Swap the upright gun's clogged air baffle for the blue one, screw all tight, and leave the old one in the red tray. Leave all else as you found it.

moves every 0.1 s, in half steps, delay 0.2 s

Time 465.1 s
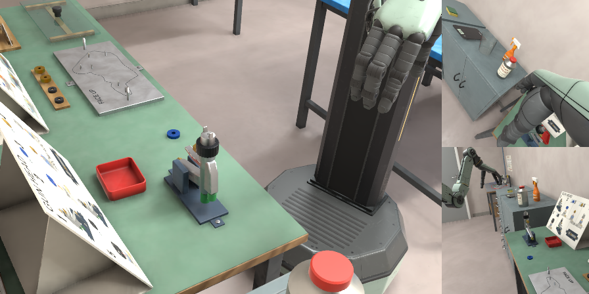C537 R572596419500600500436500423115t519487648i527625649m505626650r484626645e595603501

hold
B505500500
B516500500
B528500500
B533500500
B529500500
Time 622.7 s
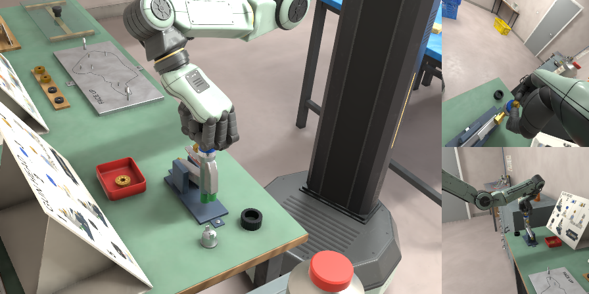C537 R500647445500600500579500439008t522535628i524572631m508552590r487549580e537602515

R497500503500576500500t501509497i501494496
R498500504500580500500m500500496r500500496
R500500503499582501500t501508497i502491496m500500496r500500497
R500500503499580501500m500500496r500500497
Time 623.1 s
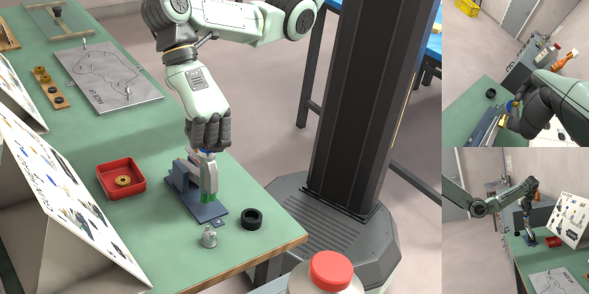C537 R499647445500600501546500411006t522537628i524571630m508552586r487549577e544612523

R500500503500578500500m500500496r500500497
R501500501501576501500i501490495m500500496r500501497
R503500503501572501500m500500496r500501497
R503500503501572501500
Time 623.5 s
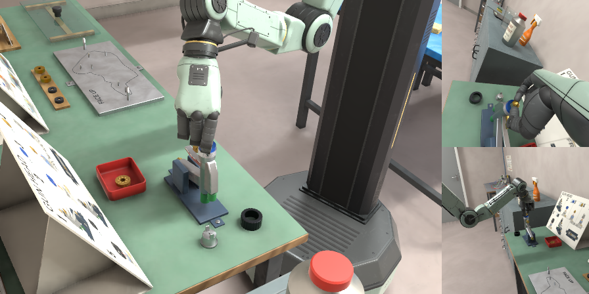C537 R499647446501600500485500401005t523538628i525571631m508552581r487549573e557622530

R503500503501572501500t500508497i502491496m500501498r500501497
R504500502501570501500
R503500500501570501500
R503500500503574500500i501490495m500501499r500501499
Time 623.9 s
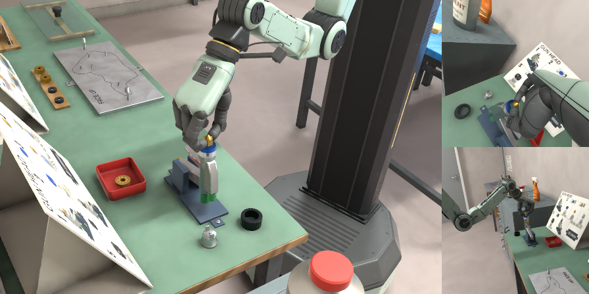C537 R499647446501600499435500424005t523538628i524571631m508553577r487550570e566627531

R503500500503576500500
R503500500503576500500
R504500499503578500500
R504500499503580500500
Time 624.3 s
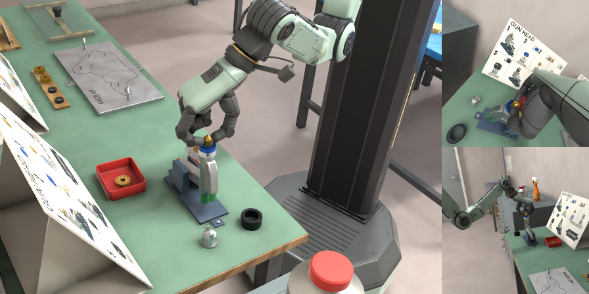C537 R499647447500600499404500471006t522537629i524571631m508554576r487551568e570625526

R504500499501580499500
R504500499501576499500
R503500497504566499500
R503500497504548499500
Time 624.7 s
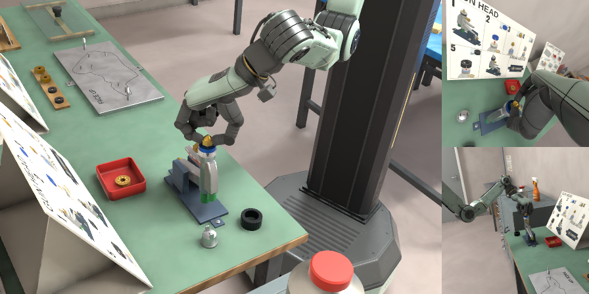C537 R500647447500600499405500531006t522537629i524571631m508554576r487552568e568619514

R503498497501522499500
hold
hold
Rt501504498i501495497
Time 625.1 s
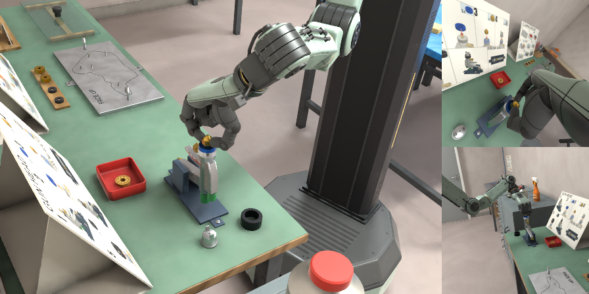C537 R500647447499600500422500563006t522537629i524571631m508554576r487552568e565612505

R501500499t500501500i500499500
Rt500499500i500501500
R501500499500498500500
Rt500499500i500501500
R500500500501494499500t500498500
R500500500501476499500t500495500i499504499
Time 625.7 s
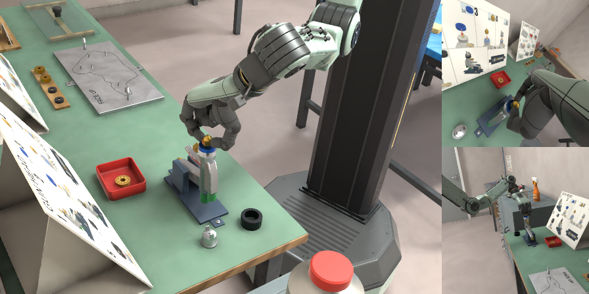C537 R500647447500600500422500562008t522536629i524573632m508554576r487552568e565612505

R499500501500456500500i499508499m500499506r500498505
R499500501500438500500t500498500m500498509r500497508
R497500500500424500500t501501500i500503500m500498509r500497508
R497500500497420500500m500500507r500499506
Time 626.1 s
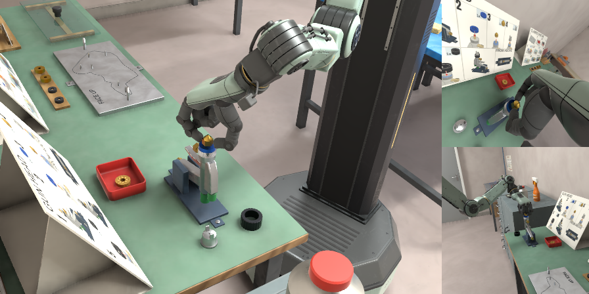C537 R500647447500600500412500547015t522532629i523577631m508554577r487551569e567615509

R497500500497420500500i500499500r500500504
R497500500499422501500m500500503
R497500500499424501500
R499502499499424499500r500500501
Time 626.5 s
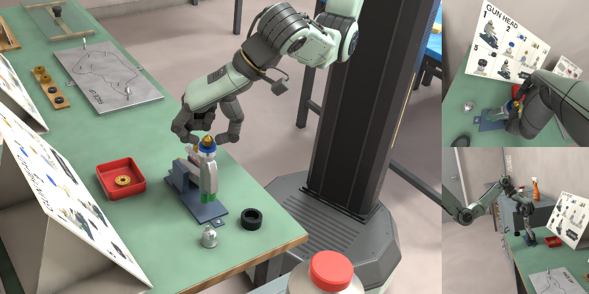C537 R499647447500600500401500489015t522533629i523580631m508553588r487548578e570624522

R499500499499426499500
R497500500499428499500
R499500499499430499500
R499500499499430499500
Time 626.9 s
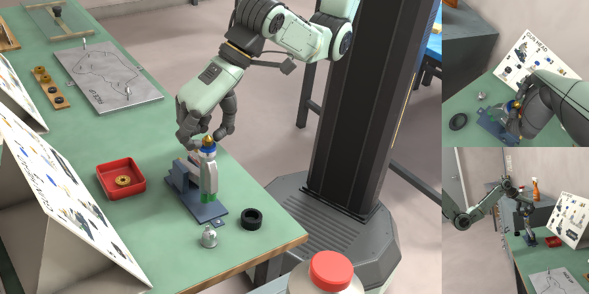C537 R499647446500600501423500436014t523533629i523580631m508552589r487548580e568627530

R499500499499428499500
R500500497497426497500
R500500497499424496500
R499500499500422497500
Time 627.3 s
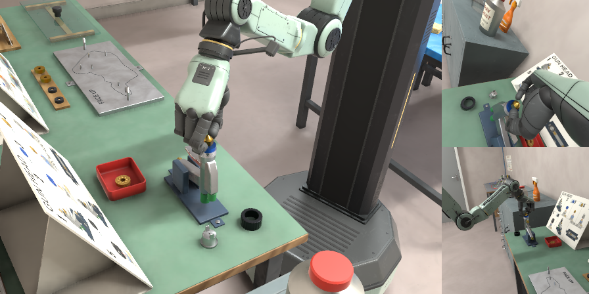C537 R499647446499600501468500405014t523533629i523580631m508552589r487548580e561624531

R499498499499420499500
R501498499500418497500
R501498499501418499500
R501498499501424499500
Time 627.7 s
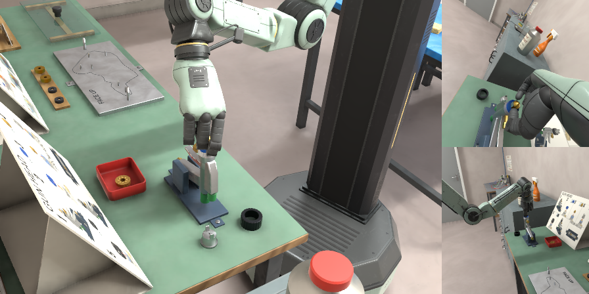C537 R499648445499600500528500404014t523533629i523580631m508552589r487548580e549617526

R503498500500438497500
R503498500500458497500
hold
hold
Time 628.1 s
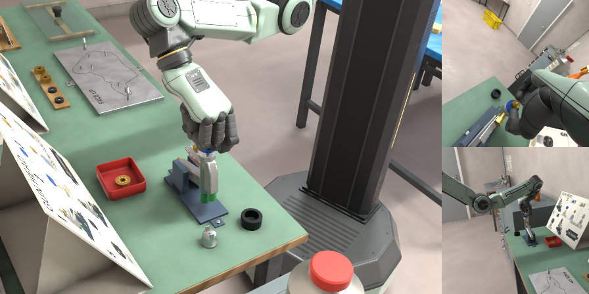C537 R500648445500600500575500434014t523533629i523580631m508552589r487548580e538604516

R500498500500500500500
hold
hold
Rt500503500i501497500
